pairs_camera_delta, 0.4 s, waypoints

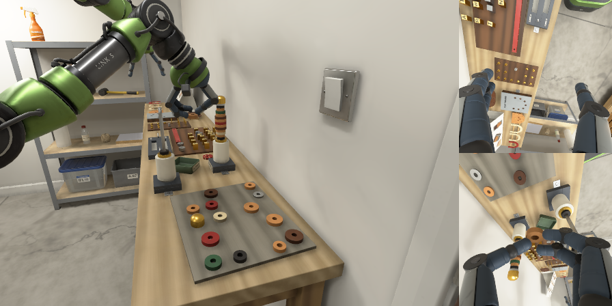R -96 -101 677, -3 73 69, -99 4 -9, 11, tips 0 -15 128, 12 18 131, -12 8 128. L -386 -375 1205, 0 93 36, -92 15 -37, 126, tips 0 75 145, 12 -74 147, -12 -74 147. Base. Camera 383, 0 -93 -36

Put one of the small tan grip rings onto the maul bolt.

R: position x=-70 y=-40 z=+22 rotation rx=+0.2 ry=-11.3 rz=-4.5 grip=-11 thumb thumb_x=+0 thumb_y=+2 thumb_z=-1 index index_x=+0 index_y=-6 index_z=-3 middle middle_x=+0 middle_y=+2 middle_z=+1 | L: position x=+0 y=+0 z=+0 rotation rx=+0.1 ry=+0.0 rz=+0.0 | base forward=+0 left=+0 turn_left=+0.0
